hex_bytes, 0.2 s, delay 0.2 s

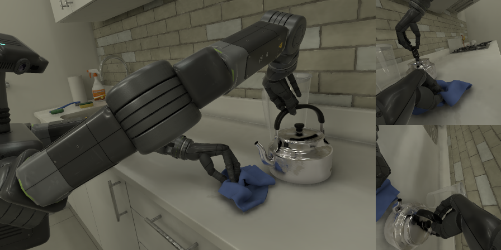R 231 177 626, 43 90 7, -15 0 99, 15, tips 16 30 124, 22 60 125, 5 61 125, -12 56 121, -27 57 109. L 70 330 567, 43 77 -47, -88 47 -4, 0, tips 14 -38 124, 22 -49 125, 3 -49 125, -12 -45 121, -27 -49 109. Camera 353, -4 29 96, 99 12 0

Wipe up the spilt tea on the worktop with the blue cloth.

8007FC800801800801FEA8008008008008008008008008008008008008008008008BC8A28067FF801801FFF800800800800800800800800800800800800800800800
